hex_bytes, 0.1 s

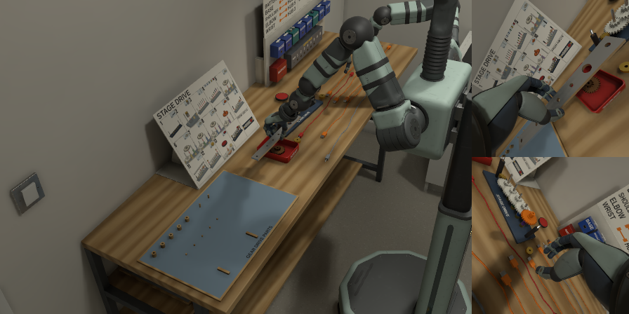R 352 1067 1896, 0 100 0, -96 0 29, 26, tips 12 20 105, 20 59 105, 6 58 106, -8 34 55. L 71 1070 1478, 0 100 -1, 82 -1 -57, 23, tips 12 -21 104, 20 -57 105, 5 -57 105, -9 -36 47. Base. Camera 1203, -4 62 79, 100 7 0

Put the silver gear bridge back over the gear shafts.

800800800800800800ACC8008008008008008008008008008008008009237A280780B80880AE40800800800800800800800800800800800800800800800
